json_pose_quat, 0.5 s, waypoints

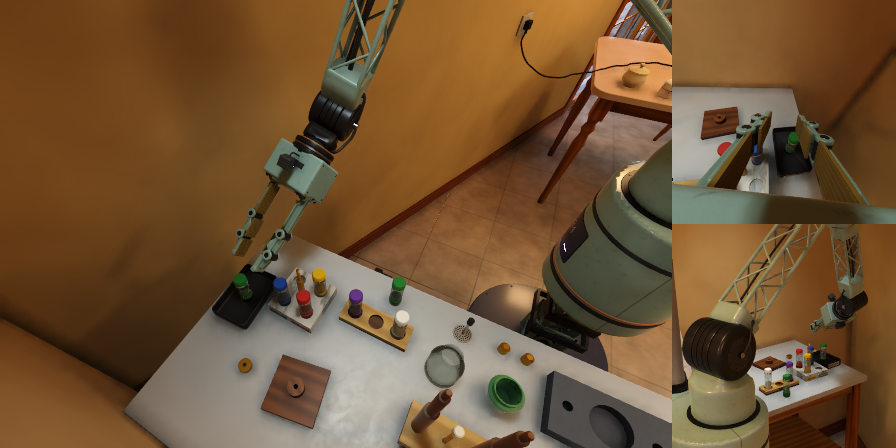R 774 487 198, 18 79 -59, 98 -22 1, 50. Camera 416 755 771, 32 -56 -76, -88 -47 -2
{"arm": {"position": [0.774, 0.487, 0.198], "rotation": [0.279, -0.694, -0.560, -0.357], "gripper": 0.050}}

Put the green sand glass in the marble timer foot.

{"arm": {"position": [0.601, 0.401, 0.204], "rotation": [0.317, -0.637, -0.623, -0.325]}}
